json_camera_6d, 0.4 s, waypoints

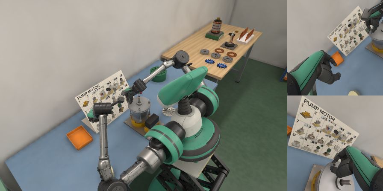R -95 38 1224, -2 76 65, -56 -55 62, 2, tips 16 34 124, 17 57 125, 6 45 62, -10 43 56, -22 42 51. L -216 141 941, 4 75 66, 63 50 -60, 14, tips 15 -27 124, 15 -68 126, 6 -44 74, -10 -40 66, -21 -40 59. Base. Camera 1056, -3 -75 -66
{"right": {"position": [-0.095, 0.038, 1.224], "rotation": [-0.829, 0.349, -0.437, -0.559, -0.548, 0.622], "gripper": 0.002, "thumb": [0.016, 0.034, 0.124], "index": [0.017, 0.057, 0.125], "middle": [0.006, 0.045, 0.062], "ring": [-0.010, 0.043, 0.056], "little": [-0.022, 0.042, 0.051]}, "left": {"position": [-0.216, 0.141, 0.941], "rotation": [0.775, -0.440, 0.453, 0.630, 0.496, -0.597], "gripper": 0.014, "thumb": [0.015, -0.027, 0.124], "index": [0.015, -0.068, 0.126], "middle": [0.006, -0.044, 0.074], "ring": [-0.010, -0.040, 0.066], "little": [-0.021, -0.040, 0.059]}, "base": [0.000, 0.000, 0.000]}

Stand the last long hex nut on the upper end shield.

{"right": {"position": [-0.095, 0.043, 1.228], "rotation": [-0.829, 0.349, -0.437, -0.559, -0.548, 0.622], "gripper": 0.000, "thumb": [0.018, 0.048, 0.119], "index": [0.019, 0.042, 0.120], "middle": [0.006, 0.045, 0.063], "ring": [-0.011, 0.043, 0.056], "little": [-0.021, 0.042, 0.051]}, "left": {"position": [-0.215, 0.141, 0.941], "rotation": [0.775, -0.440, 0.453, 0.630, 0.496, -0.597], "gripper": 0.014, "thumb": [0.015, -0.026, 0.124], "index": [0.015, -0.067, 0.126], "middle": [0.006, -0.044, 0.074], "ring": [-0.010, -0.040, 0.066], "little": [-0.021, -0.040, 0.059]}, "base": [0.000, 0.000, 0.000]}
